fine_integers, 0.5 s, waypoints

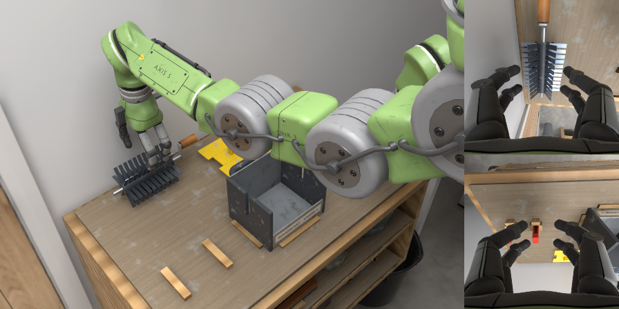R 376 -92 118, 31 1 -95, 0 100 1, 42, tips 18 -29 146, 18 28 147, -18 28 147, -18 -28 147. L 696 258 126, 8 0 -100, -100 0 -8, 68, tips 18 42 147, 18 -42 147, -18 -42 147, -18 42 147. Base. Camera -48 595 812, 59 -45 -67, -64 -77 -5
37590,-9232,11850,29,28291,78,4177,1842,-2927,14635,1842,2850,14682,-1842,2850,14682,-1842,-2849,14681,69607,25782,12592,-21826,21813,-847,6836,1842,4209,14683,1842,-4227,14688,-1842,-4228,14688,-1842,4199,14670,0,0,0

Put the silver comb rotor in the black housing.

37618,-9239,11831,28,28289,78,4206,1842,-2916,14636,1842,2886,14689,-1842,2886,14688,-1842,-2886,14688,69673,26031,8585,-21720,21718,-837,4989,1842,3211,14685,1842,-3379,14688,-1842,-3379,14688,-1842,3230,14672,10,6,3
